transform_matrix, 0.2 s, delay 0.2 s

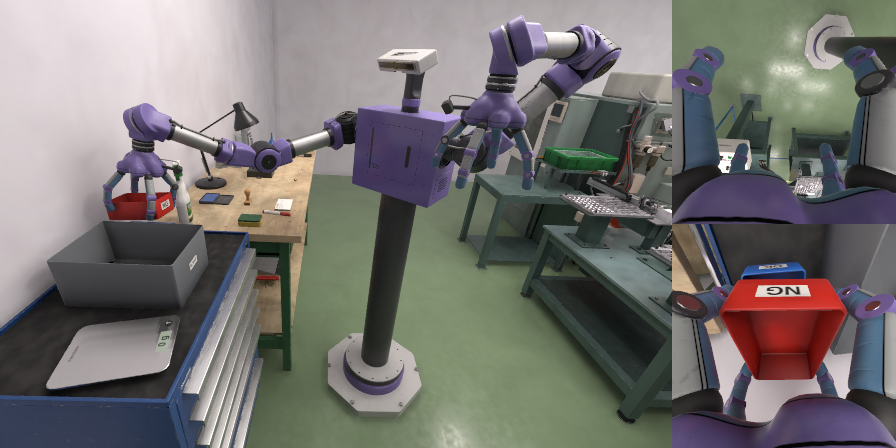R 785 -510 154, 19 -7 -98, 97 -13 20, 155, tips 0 -89 179, 84 1 179, 2 85 180, -86 -1 179. L 329 363 386, 0 0 -100, 0 -100 0, 195, tips 0 110 179, 110 0 179, 0 -110 179, -110 0 179. Camera 1136 573 610, -70 -55 -46, -64 77 5
right matrix: 0.138 0.972 0.188 0.785 0.989 -0.126 -0.075 -0.510 -0.049 0.196 -0.979 0.154; gripper: 0.155; thumb: 0.000 -0.089 0.179; index: 0.084 0.001 0.179; middle: 0.002 0.085 0.180; ring: -0.086 -0.001 0.179
left matrix: 1.000 0.000 0.000 0.329 0.000 -1.000 0.000 0.363 0.000 0.000 -1.000 0.386; gripper: 0.195; thumb: 0.000 0.110 0.179; index: 0.110 0.000 0.179; middle: 0.000 -0.110 0.179; ring: -0.110 0.000 0.179

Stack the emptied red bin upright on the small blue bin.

right matrix: 0.098 0.980 0.175 0.785 0.981 -0.065 -0.184 -0.518 -0.169 0.189 -0.967 0.121; gripper: 0.140; thumb: 0.002 -0.073 0.180; index: 0.060 -0.013 0.178; middle: -0.013 0.062 0.178; ring: -0.062 0.014 0.178
